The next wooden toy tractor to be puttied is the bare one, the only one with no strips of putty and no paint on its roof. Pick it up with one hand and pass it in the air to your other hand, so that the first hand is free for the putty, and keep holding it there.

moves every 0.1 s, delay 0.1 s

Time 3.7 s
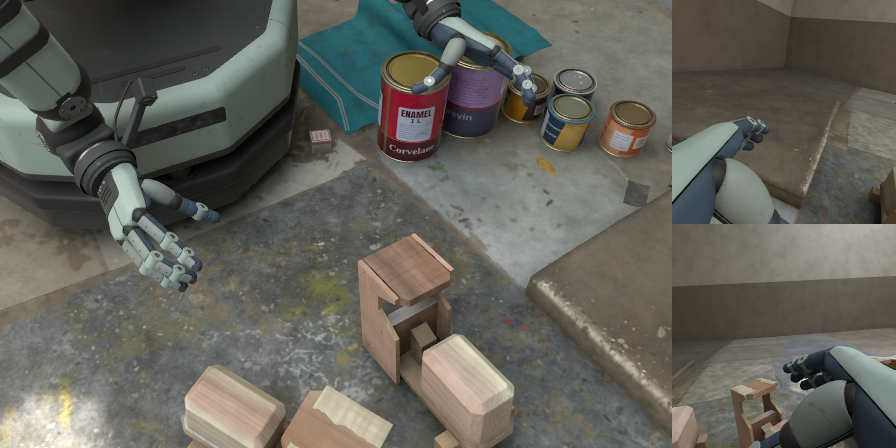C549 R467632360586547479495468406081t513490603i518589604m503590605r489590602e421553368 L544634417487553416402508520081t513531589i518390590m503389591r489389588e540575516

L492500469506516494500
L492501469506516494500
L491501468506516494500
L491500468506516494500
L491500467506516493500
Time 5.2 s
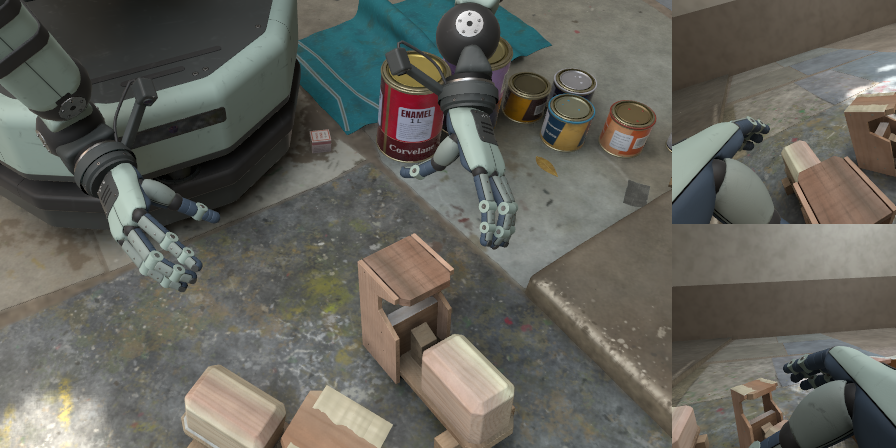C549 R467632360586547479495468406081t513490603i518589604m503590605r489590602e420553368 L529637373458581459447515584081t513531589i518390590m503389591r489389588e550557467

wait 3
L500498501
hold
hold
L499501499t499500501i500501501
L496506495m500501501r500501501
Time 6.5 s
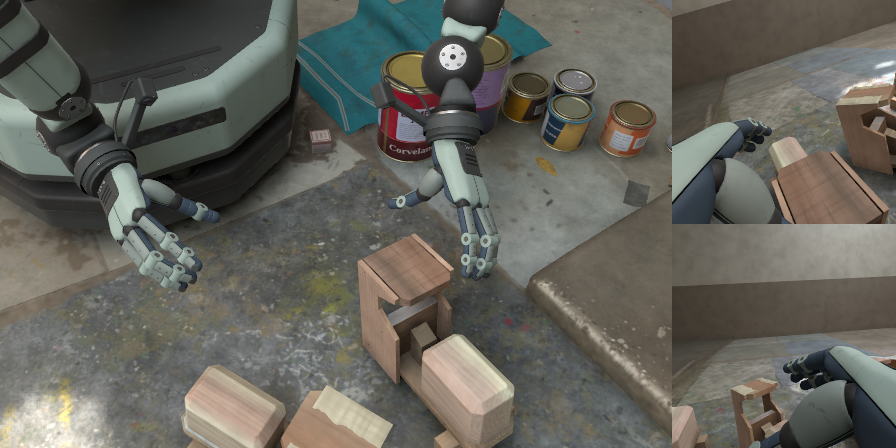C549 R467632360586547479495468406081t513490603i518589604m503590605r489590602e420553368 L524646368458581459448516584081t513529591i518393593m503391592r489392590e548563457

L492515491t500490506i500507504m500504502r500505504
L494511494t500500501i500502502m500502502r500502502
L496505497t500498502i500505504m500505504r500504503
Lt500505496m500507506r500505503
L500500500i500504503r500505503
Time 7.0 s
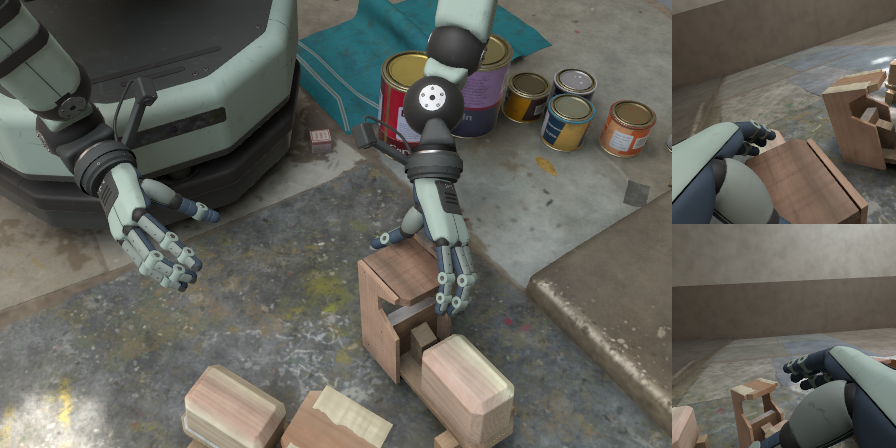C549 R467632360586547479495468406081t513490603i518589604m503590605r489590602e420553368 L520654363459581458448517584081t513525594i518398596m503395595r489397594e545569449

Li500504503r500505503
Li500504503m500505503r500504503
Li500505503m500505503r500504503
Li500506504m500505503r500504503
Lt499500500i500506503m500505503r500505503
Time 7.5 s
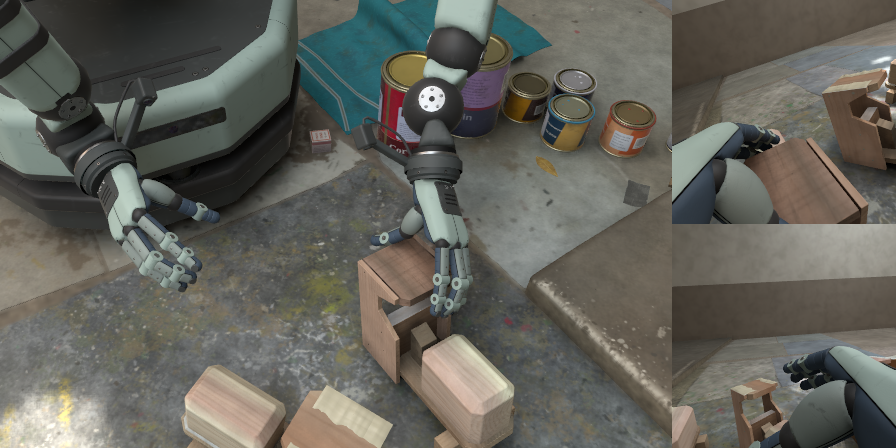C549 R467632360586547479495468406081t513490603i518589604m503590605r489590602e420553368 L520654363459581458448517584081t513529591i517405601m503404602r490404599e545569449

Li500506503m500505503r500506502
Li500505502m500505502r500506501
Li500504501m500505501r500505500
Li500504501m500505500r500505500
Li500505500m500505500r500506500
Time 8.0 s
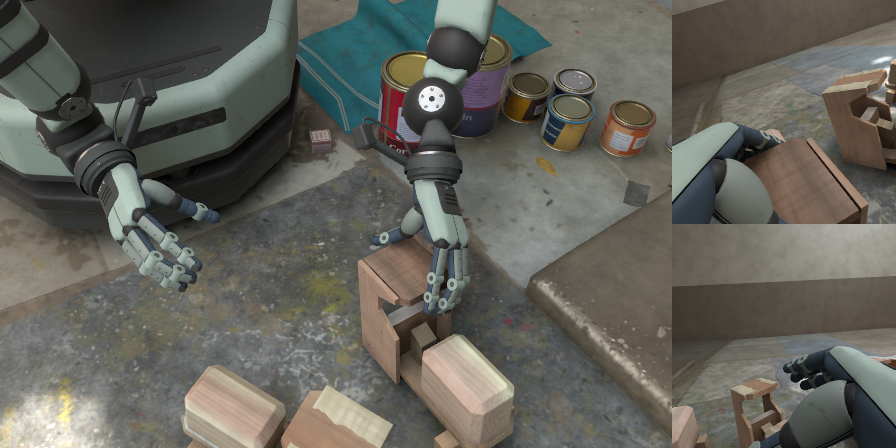C549 R467632360586547479495468406081t513490603i518589604m503590605r489590602e420553368 L520654363459581458448517584081t513529591i517413605m503411605r490413602e545569449

Lt500501500i500506500m500505500r500506500
Li500502500m500505500r500506500
Lt500501499i500498500m500505500r500506500
Lm500505500r500506500
Lm500505500r500506500
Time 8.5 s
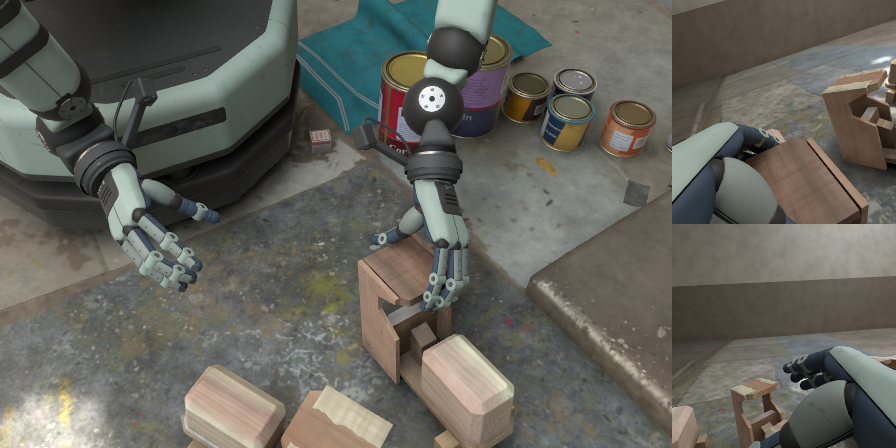C549 R467632360586547479495468406081t513490603i518589604m503590605r489590602e420553368 L520654363459581458448517584081t513531590i517417605m503419605r490421602e545569449

Lm500505500r500506500
Lm500505500r500506500
Lm500505500r500500501
Lm500505500
Lm500505500r500499500
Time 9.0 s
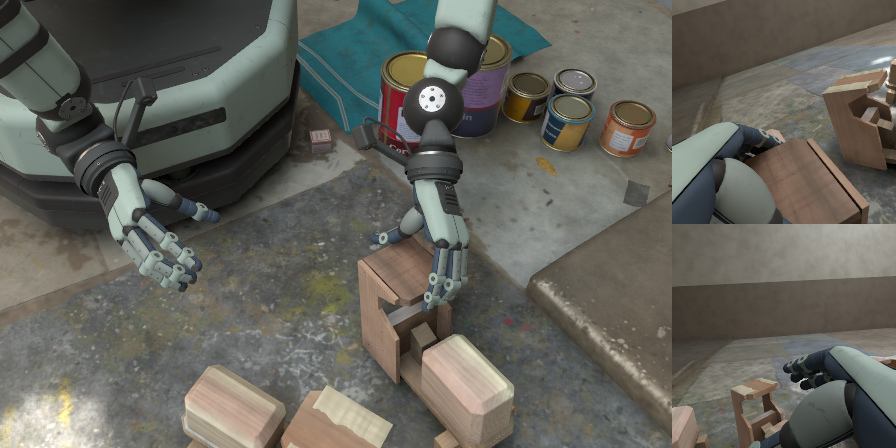C549 R467632360586547479495468406081t513490603i518589604m503590605r489590602e420553368 L520654363459581458448517584081t513531589i517416605m504427605r490428602e545569449

Lm500505500
Lt500494504i500507501m500502500
Lt500483511i500516502m500507499r500504500
Lt500471514i500525501m500511497r500506500
Lt500470513i499523500m500513497r500507500
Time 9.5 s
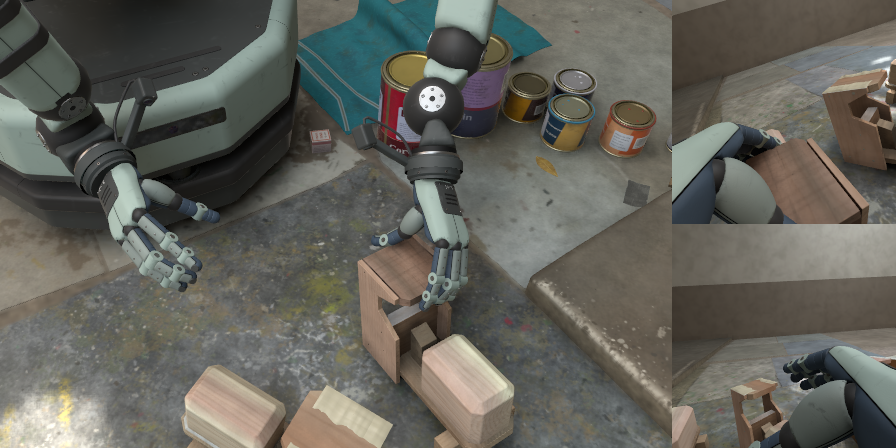C549 R467632360586547479495468406081t513490603i518589604m503590605r489590602e420553368 L520654363459581458448517584081t513528592i518421606m503431605r490428602e545569449

Lt500470510i499523499m500513497r500507500
Lt496467506i500532494m501522496r500508499
Lt494466503i500533494r501508499
Lt493466503m501520496r501508499
Lt498475505i500523498m500515497r500505500
Lt498492502i500508500m500505499r500501500
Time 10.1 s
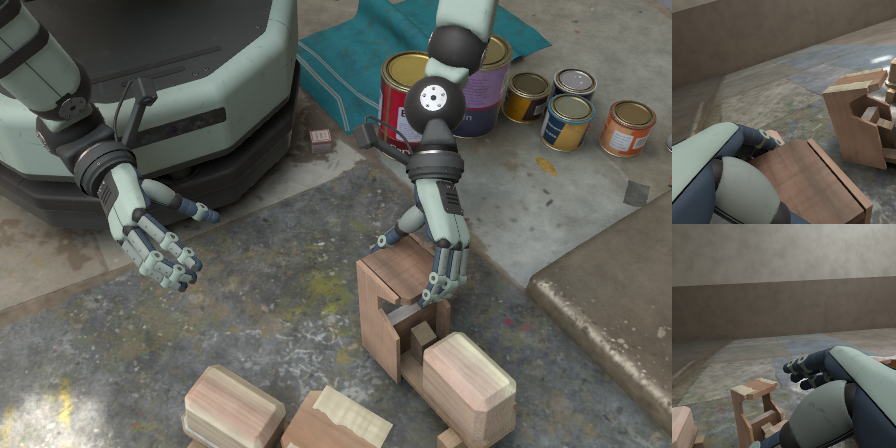C549 R467632360586547479495468406081t513490603i518589604m503590605r489590602e421553368 L520654363458581459448516584073t518516601i517424605m503435605r490434601e545568449

Lt500501500i500500501m500500499r500499500
Lt499501499i500499500r500499500
Lt499501499m500501499r500499500
Lt499500499i500501500m501500500r500499500
Lt498502498i500498500m500498500r500497500
Lt498505497i501491500m501492501r500490500
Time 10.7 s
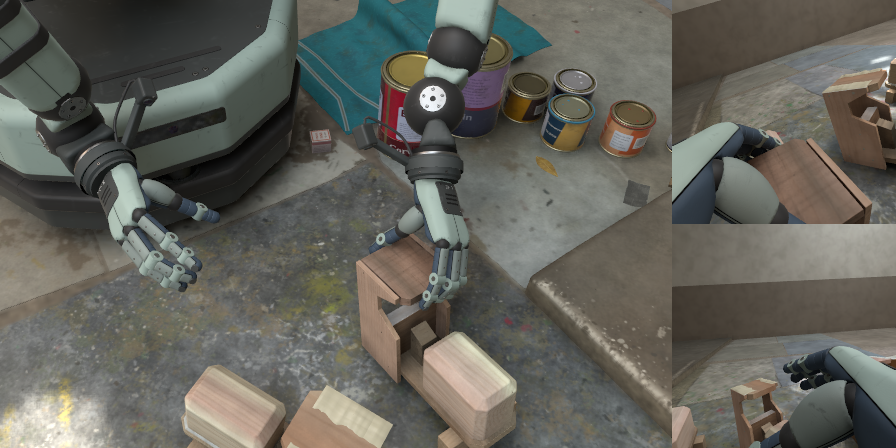C549 R467632360586547479495468406081t513490603i518589604m503590605r489590602e420553368 L520654363458581458448516584080t519519599i517421605m503432605r489431601e545569449

Lt495508494i501484496m500483500r500487500
Lt493509492i501484494m500478499r500480500
Lt495507493i500489494m500479497r500480496
Lt497504495m500484495r500485495
Lt498502497r500491495
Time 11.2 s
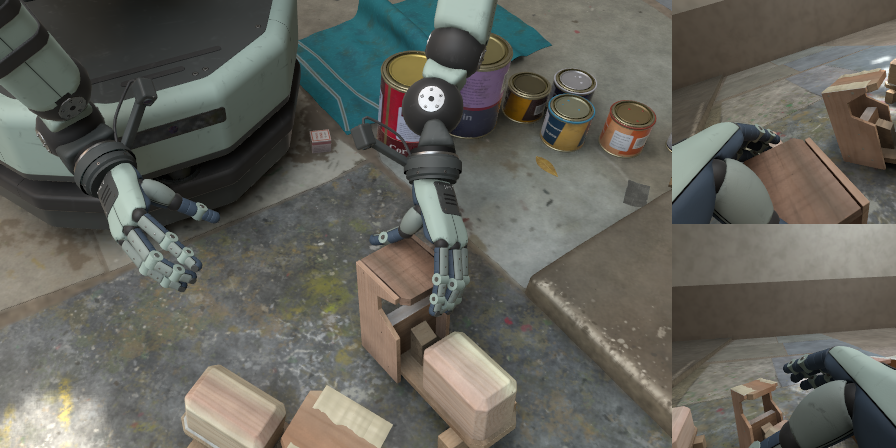C549 R467632360586547479495468406081t513490603i518589604m503590605r489590602e420553368 L520654363459581458448517584081t513530590i518403600m503407604r489407600e545569449

L500499501t498501498m500496497e501503503
L498498503
L498498504t498500500
L498498503t500499502
L498499502t501498503
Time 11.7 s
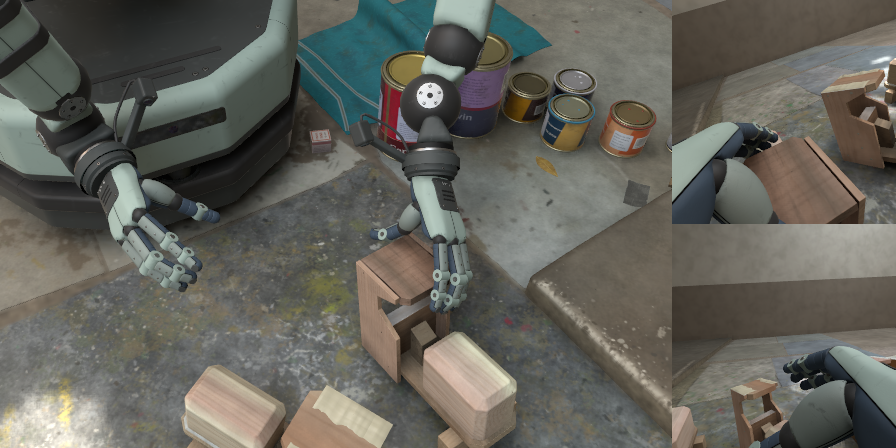C549 R467632360586547479495468406081t513490603i518589604m503590605r489590602e421553368 L519654364459581458448517584081t511531588i518402599m503401600r489401596e546569450

hold
Lt501497503
Lt500499501i500501501m500502501r500501501
Lt500496504i500504503m500505503r500504503
Lt500495504i500505503
Li500506504m500504503r500505503
Lt500496503i500506504m500505503r500505503
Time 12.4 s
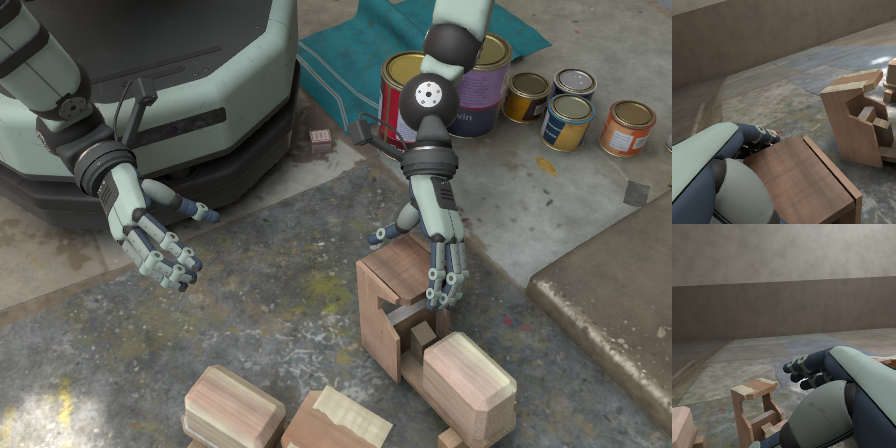C549 R467632360586547479495468406081t513490603i518589604m503590605r489590602e421553368 L519654365459581458448517584081t513525595i517405601m503406603r489404599e546569450

Lt500496503i500506503m500505502r500505503
Lt500495503i500506503m500506502r500505502
Lt500494503i500501501m500505501r500506501
Lt500494503m500505500r500505500
Lt500494503m500504500r500505500
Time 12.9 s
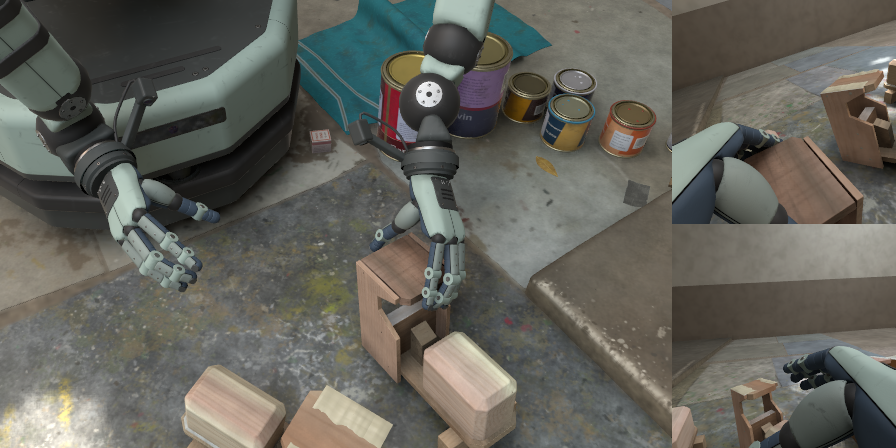C549 R467632360586547479495468406081t513490603i518589604m503590605r489590602e421553368 L519654365459581458448517584081t512517600i518409603m503413606r489412602e546569450

Lt500494503i500501500m500504500r500505500
Lt500494502m500505500r500505500
Lt500498501m500505500r500505500
Lt500499500m500505500r500505500
Lm500505500r500499500
Lt500489503i500507502m500501500r500501500
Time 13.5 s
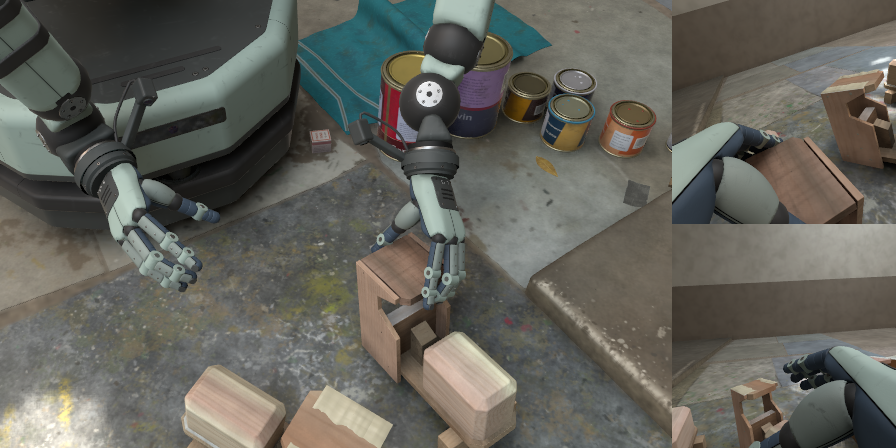C549 R467632360586547479495468406081t513490603i518589604m503590605r489590602e421553368 L519653365459581458448517584081t513514602i518409603m503421605r489420602e546569450

Lt500472505i500515504m500505500r500503500
Lt501457502i499524505m500510499r500506501
L499500501t501454500i499527504m500512499
Lt500451499i499530503m501516498r500507500
Li499530503
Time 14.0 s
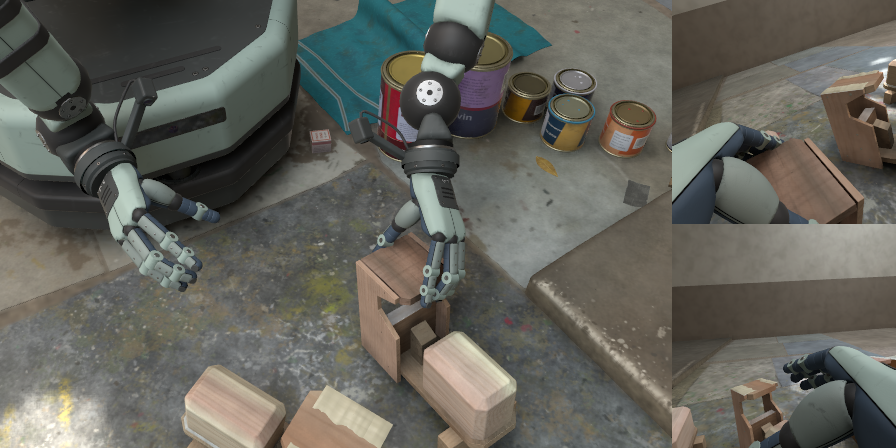C549 R467632360586547479495468406081t513490603i518589604m503590605r489590602e421553368 L519653365459581458448517584079t514508604i518412604m502422605r489421602e546569451

Li498529503
Lt500451499i497528503r501507500
R500499500
R501493496500501502500 L500497499503500500500
R504487491501502505500 L502491497504500501500
R507480487502500508500 L504480493506500503500
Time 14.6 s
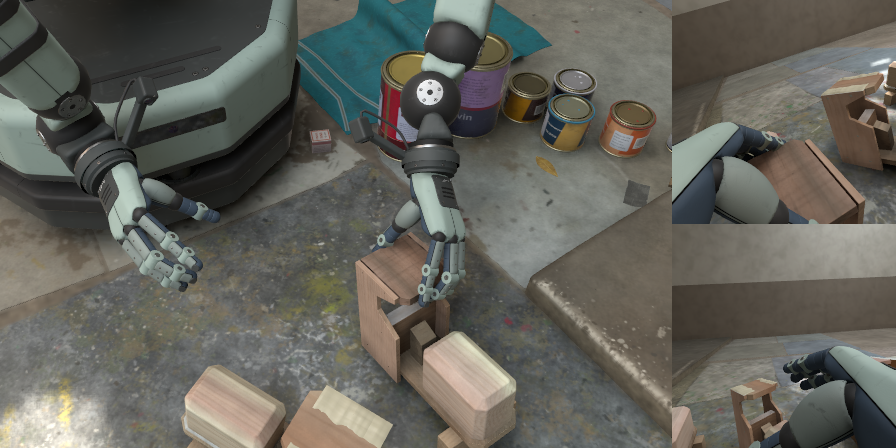C549 R467631359585548479494468406081t513490603i518589604m503590605r489590602e419552368 L519653365458581458448516584079t513510603i519414605m502423606r489424602e546568451

R511475487504497510500 L506468489508500504500t500450499i497525502
R515475491506494509500 L506456485509500505500
R516479494507491508500e519450537 L506449485510501506500i498522502r500503501
R515483495506489506500e530456547 L505450490510505506500
R514485495506488504500e518473532 L504454497508510504500
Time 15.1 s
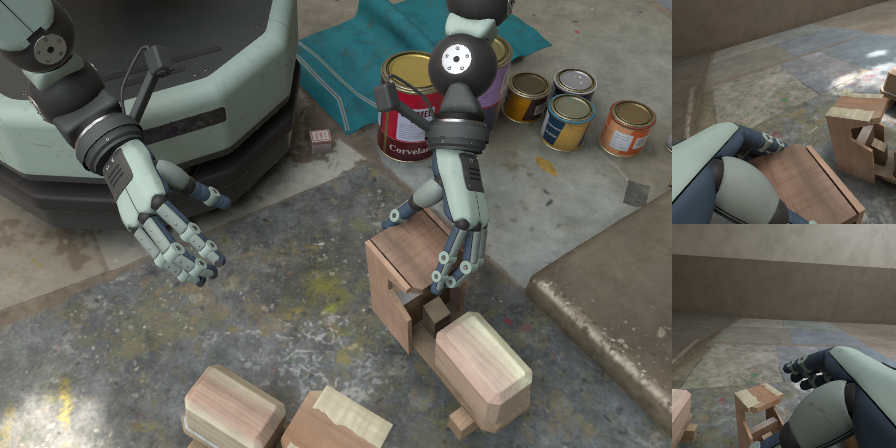C549 R474620354577562490506476403081t513490603i518589604m503590605r489590602e415531374 L521636359449582473448496586078t513511603i519416606m501424606r489425602e544553450

R513486496505487502500e500488509 L500461503505515502500t499450499i497522501m504514497r501506500
R511488496505486501500e491497496 L496469509502517501500
R509492495504485500500e490502491 L494477512500517500500
R507493495503485500500 L492480513499517500500
R505496494503486500500 L492483512499518499500
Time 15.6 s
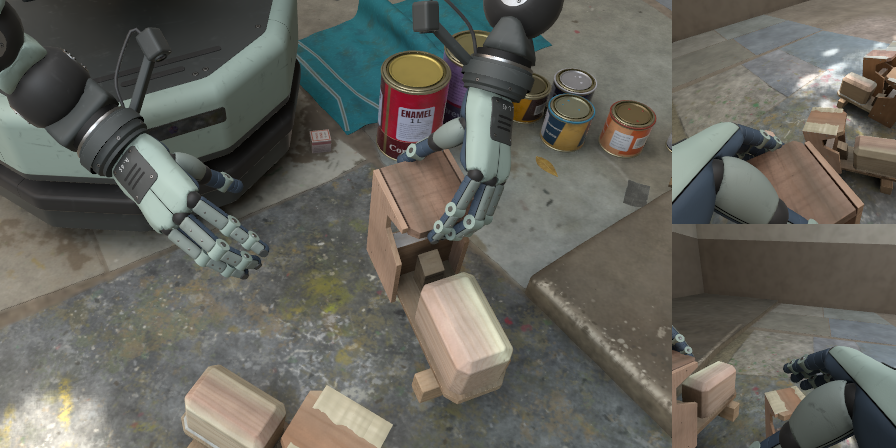C549 R481614352574566515532485406081t513490603i518589604m503590605r489590602e417524381 L521617363441581496473485595076t513509604i518417606m502423605r489424602e543543453

R503498492503486499500 L491485512499518499500m504516498
R500500491503485499500 L489487511499517500500
R498501490502485499500 L488489511499517500500
R497503490502486500500 L486490510499517500500
R495505490502486500500 L485491510499517500500
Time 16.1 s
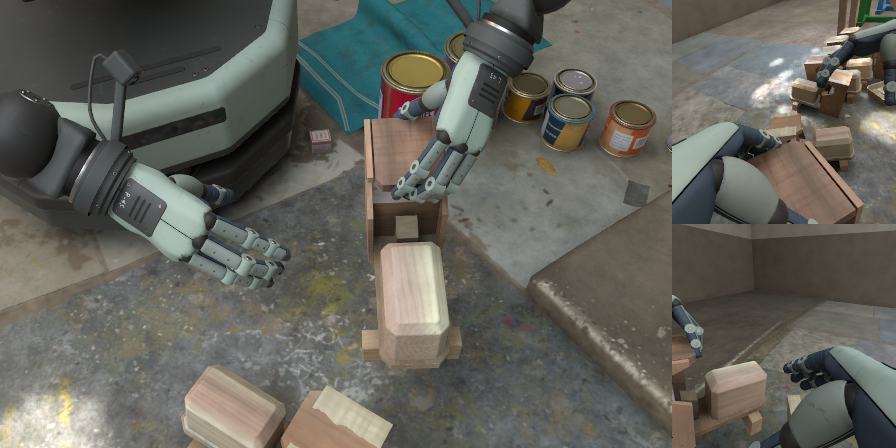C549 R482614348566565538557490418081t513490603i518589604m503590605r489590602e411530373 L515611370443581515506485599077t513509604i518417605m502423605r490423602e541539453

R494504491502485499500 L482492510499517500500
R494504491502485499500 L479493510499516500500
R495502491502486499500 L477494510499515500500
R496499493502487499500 L477496509499512500500t498452499i498521502r500507501
R497497496502488498500 L478497508499509500500
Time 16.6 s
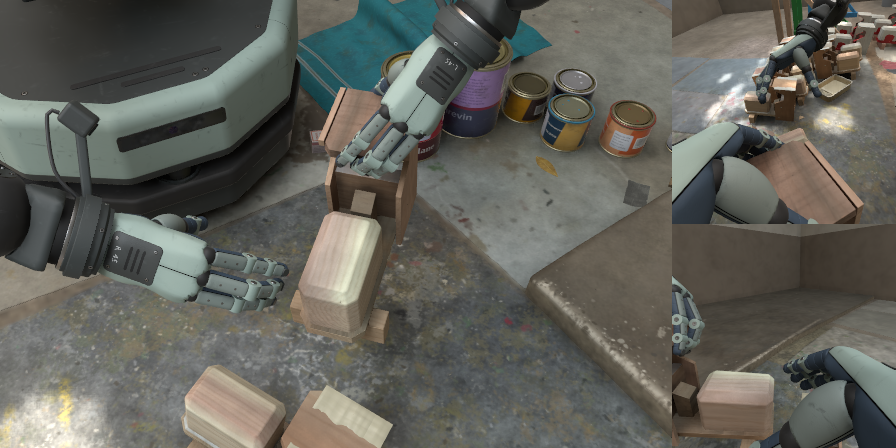C549 R479616344553563557577492437081t513490603i518589604m503590605r489590602e407542365 L505608376451581532536485592077t513509604i518417605m502423605r490423602e538535450

R499495498502490498500 L481497507499507500500
R500494498502492498500 L486497505499505500500
R501494499502495498500 L491497503498503501500
R500497500501498499500 L495498501
hold
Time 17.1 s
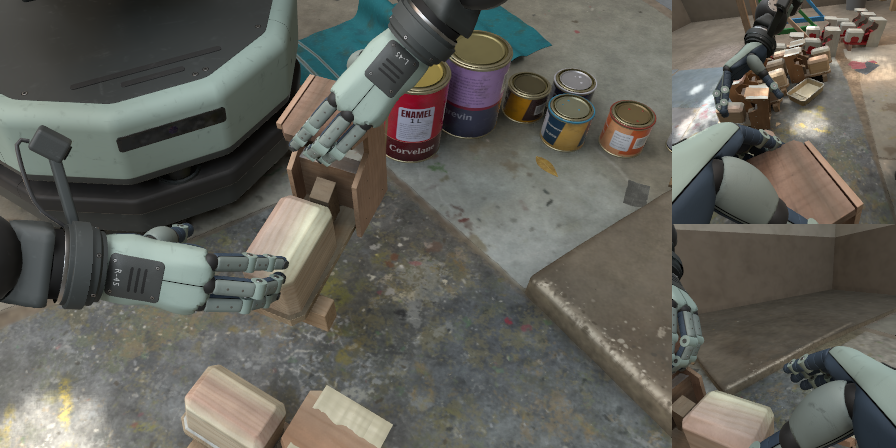C549 R478614342544559568587492451081t513490603i518589604m503590605r489590602e404551361 L496608380455581538547486587077t513509604i518416605m502422605r489423602e536533448

hold
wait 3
R500498501
Lt497453499i498521502m504517498
hold
hold
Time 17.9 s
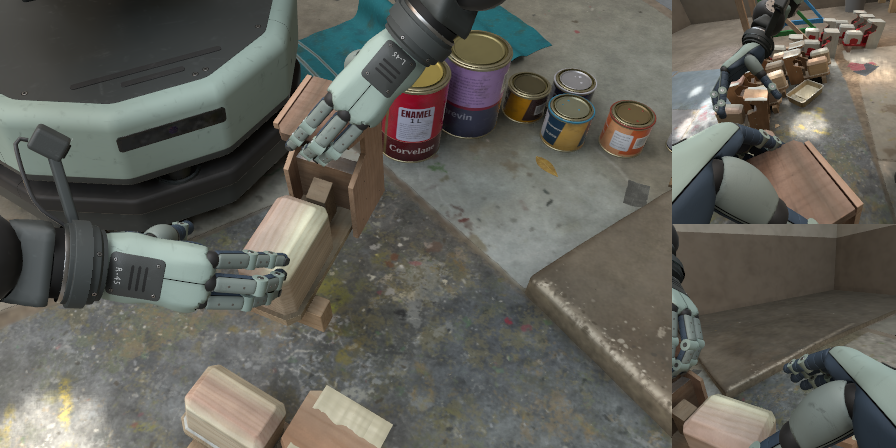C549 R478613343544559568587492451081t513490603i518589604m503590605r489590602e404551361 L496608380455581537547486587077t512509604i518416605m502422605r489423602e536534448

R503504505500499500500
R508509511
R512513516500498501500
R515516520499497502500
R516518522499497502500
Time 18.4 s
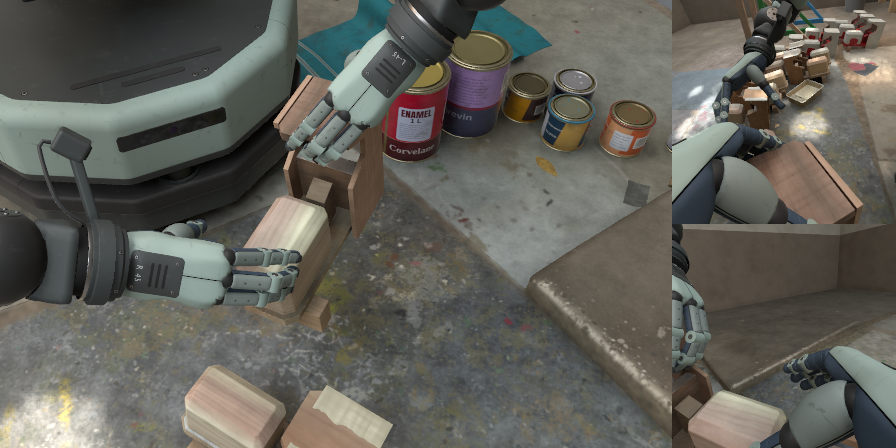C549 R481617347542559569588493453081t513490603i518589604m503590605r489590602e407552362 L496608380455581537547486587077t512509604i518416605m503422606r489422602e536534448

R515519523500498502500
R513517520500499501500
R510513516t500502501i500498501m500498500r500498500 Li497520502r500508501
R507509513t500505501i500495501m500495500r500495500
R504506509t500504501m500495500
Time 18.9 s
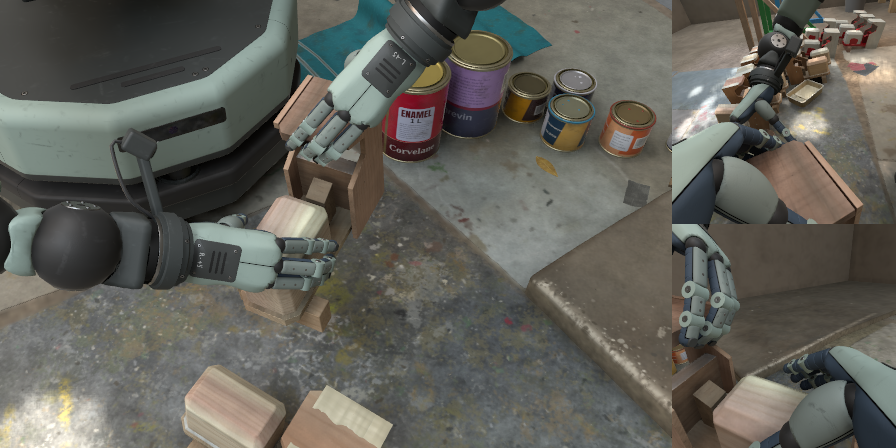C549 R489627357538560570590495456081t513490603i518589604m503589605r489590602e415555365 L496608380455581537547486587077t512509604i518416605m503422606r489422602e536534448

R502503505t500504500i500496500m500495500r500496500
Rt500508501i500497501m500499500
Rt500501500i500499500m500499500
Rt500506501i500496501m500498500r500497500
Rt500518501i500489501m500493500r500493500
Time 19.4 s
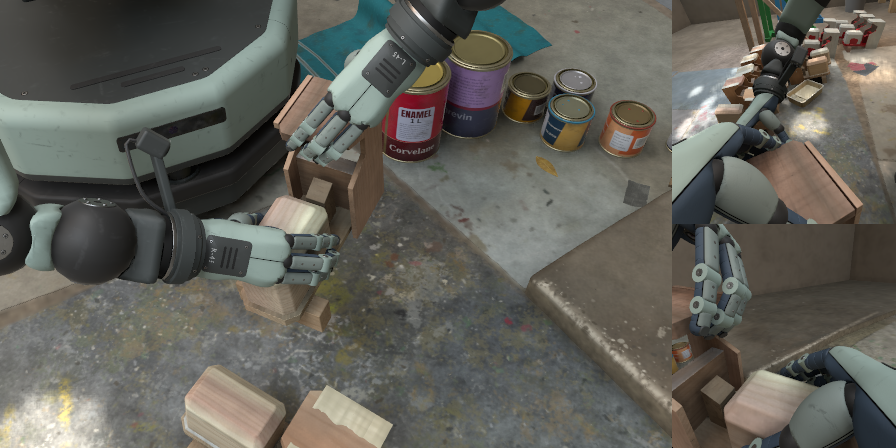C549 R490629360538560570590495456072t513498605i518582606m503584605r490584602e416556365 L496608380455581537547486587077t512509604i517416605m502422606r489422602e536534448

Rt500502500i500499500m500497500r500498500
Rt500495499i500499499m500496500r500496500
Ri500505499m500495500r500495500
Ri500504499r500495500
Rm500495500r500495500
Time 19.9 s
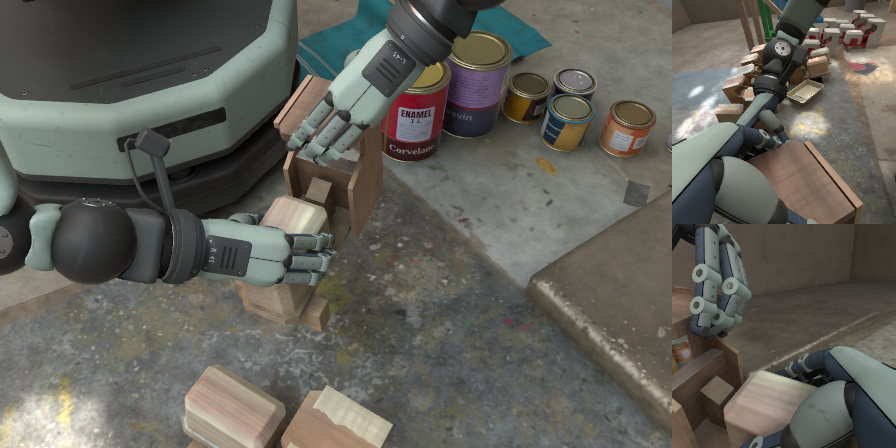C549 R490629360538560570590495456066t513499605i518578606m503578605r490578602e416556365 L496608380455581537547486587077t512509604i517416605m502422606r489422602e537534448

Rm500495500r500495500
Rm500495500r500495500
Rm500495500r500495500 Li497519502m504518498r500508501
Rm500498500r500495500
Rt500518501i500490501m500496499r500501500
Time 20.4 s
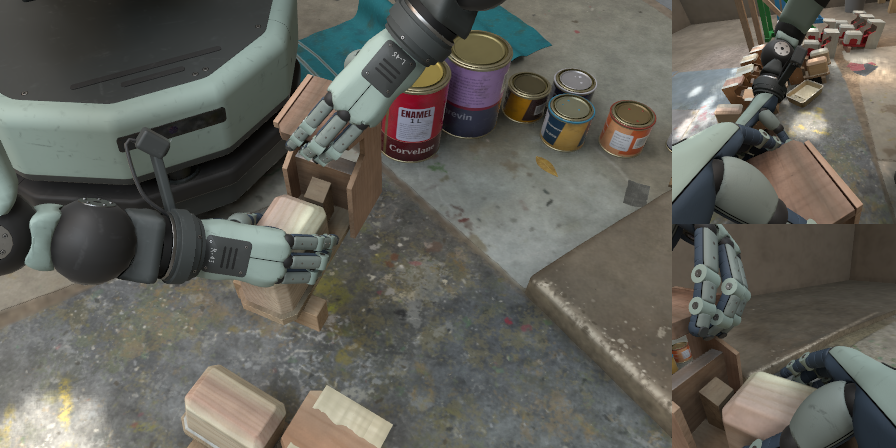C549 R490629360538560570589495456066t513498604i518582605m503571605r490570602e416556365 L496608380455581538547486587077t511509604i517416605m503422606r489422602e537534448

Rt502535498i499480501m500492498r500501500
Rt503545492i499474499m500488497r500498500
Rt503540492m500484497r500491499
Rt503539491i500481498m500482496
Rr500490499
hold
Rt503540491
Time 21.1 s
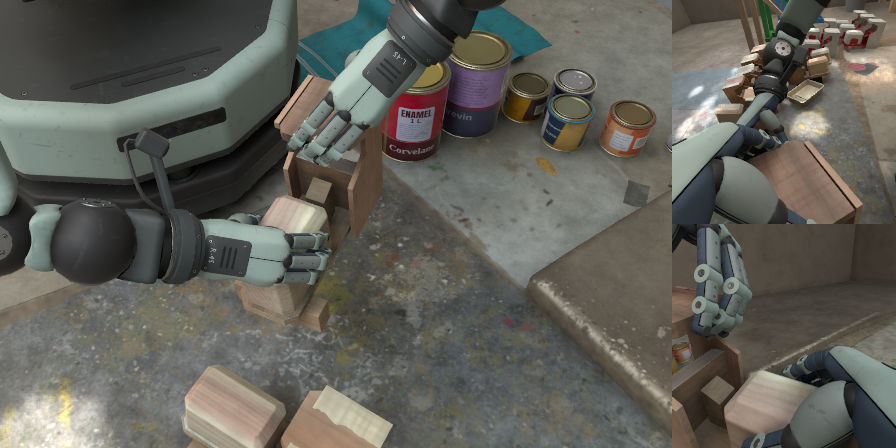C549 R490629360538560570590494456054t512504605i517571606m503571605r489571602e416556365 L496608380455581537547486587077t511508604i517416605m503422606r489422602e537534448

L499499501500500500500t499465502i498514502m502514499r500506501
Lt499488502i499505501m501505500r500502500
Lt500501500i500499500m500500501r500499500
Lm501499500
Lt500500499
Lt500499500i500499500m501500500r500499500
Lt500502498i500497499m501498500r500497500
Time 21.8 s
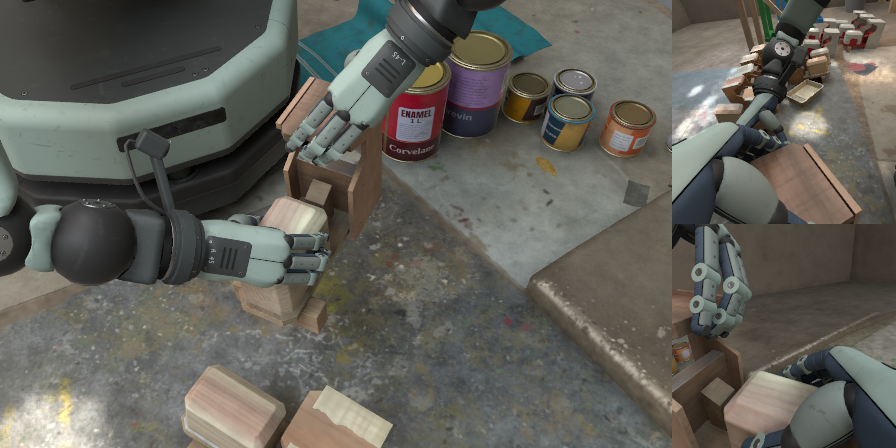C549 R490629360538560570590494456054t512504605i517571606m503571605r489571602e416556365 L496608380455581538547486587081t511511603i517414605m502419606r489420602e537534448

Lt500507496i500492497m501492500r500491500
Lt503512492i500490494m501483495r501485497
R500497500500500500500 Lt501514492i501488493m501481491r501482493
Lt500510494i501490494r501488494
R499498500 Lt500505497i501493496r500491494
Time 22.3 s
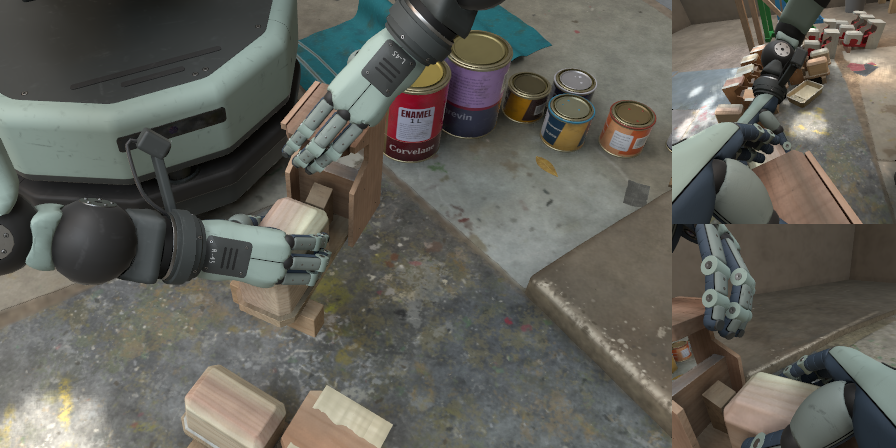C549 R490629360538561570590495456054t513504605i517571606m502571605r489570602e416556366 L496608380455581537547486587081t513524595i517402599m503401600r489403598e537534448

L501498500m500497498
L504493498t500502497i500496496m500496497r500494496
L509487496t500502498i500497497r500496497
L517480496t500503496i500494495m500494495r500494495
L526477499500499500500i500494495m500494495r500494495
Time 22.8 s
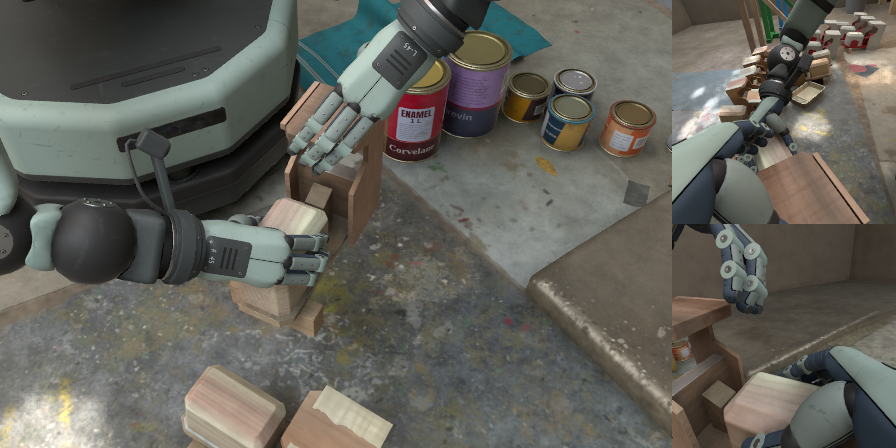C549 R490629360538561570590495456054t513504605i517571606m502571605r489570602e416556365 L499604379455581537547486587081t513529591i518395594m503394595r489394592e536533449

L536478507500493500500t500502498
L543482515500488500500m500498498
L545488521500485500500e512501535
L544494525500485500500e512504536
L543499528500487500500e509504533
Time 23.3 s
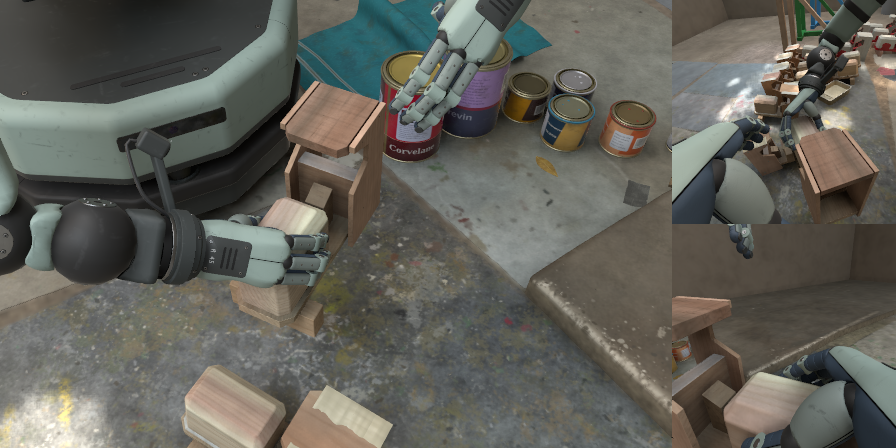C549 R490629360538561570590495456054t513504605i517571606m502571605r489570602e416556365 L521595385448581528530487594081t513531589i518390589m503389591r489389588e540531461

L541501529500489499500e506504528
L536502526501493499500
Rt502540491r501491499 L529502522501496500500
L521502517500498500500
L515502513
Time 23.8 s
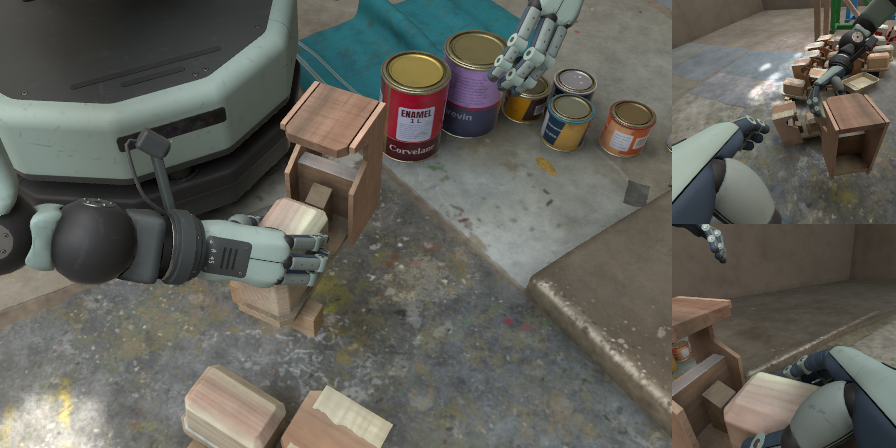C549 R490629360538561570590495456054t512504605i517571606m502571605r489570602e416556365 L541596398445581520515486598081t513531589i518390589m503389591r489389588e543533476

L508501507
hold
hold
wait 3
L498498500
hold
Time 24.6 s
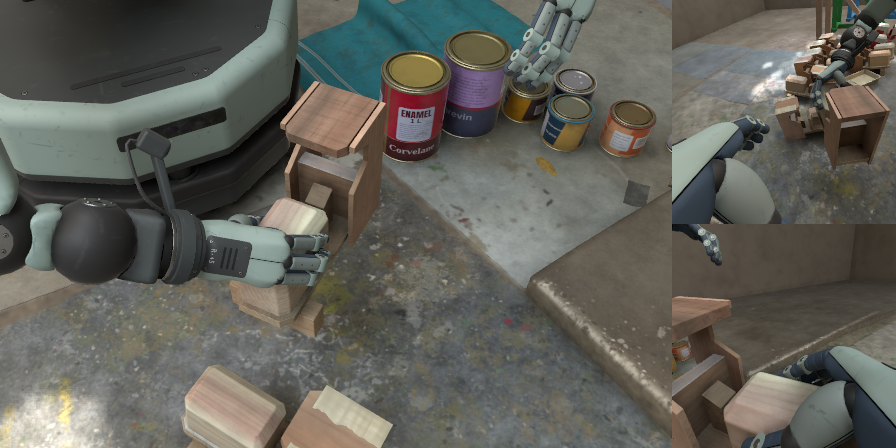C549 R490629360538561570590495456054t512504605i517571606m502571605r489570602e416556365 L544597401445581520515486598081t513531589i518390589m503389591r489389588e543533477

hold
hold
Rt501540491m502484497
hold
hold
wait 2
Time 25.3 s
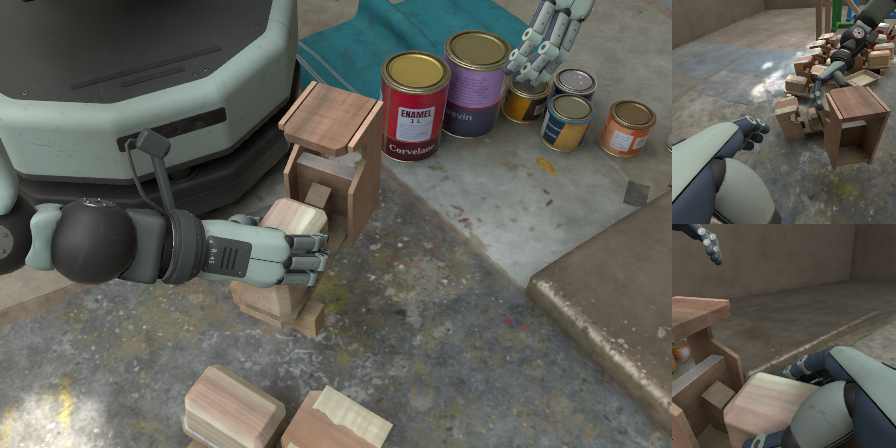C549 R490629360538561570590495456054t512504605i517571606m504571605r489570602e416556365 L544596400445581520515486598081t513531589i518390589m503389591r489389588e543533477

hold
hold
hold
hold
hold
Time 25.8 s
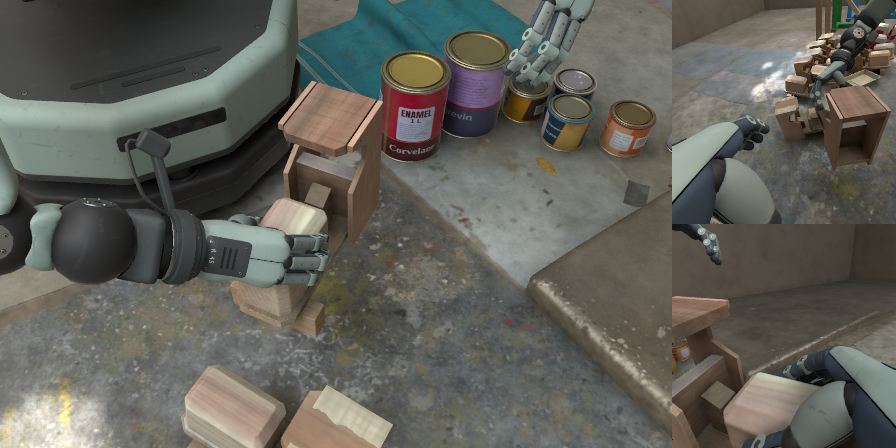C549 R490629360538561570590495456054t512504605i517571606m504571605r489570602e416556365 L544596400445581520515486598081t513531589i518390589m503389591r489389588e543533477

hold
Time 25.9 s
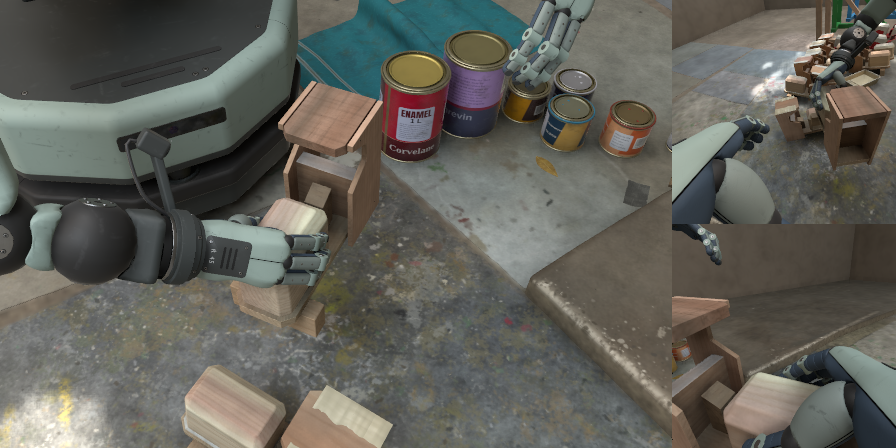C549 R490629360538561570590495456054t512504605i517571606m504571605r489570602e416556365 L544596400445581520515486598081t513531589i518390589m503389591r489389588e543533477

hold
hold
hold
hold
hold
hold
hold
hold
hold
Rt503540491
hold
hold
hold
hold
hold
hold
hold
hold
hold
hold
hold
hold
hold
hold
hold
hold
hold
Rt504540491m500484497
hold
hold
hold
hold
hold
hold
hold
hold
hold
hold
hold
hold
hold
hold
hold
Rt501540491r501491500
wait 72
Rt501540491m502484496
hold
hold
hold
hold
hold
hold
hold
hold
hold
hold
hold
hold
hold
hold
hold
Rt503540491m500484496r500492499
done
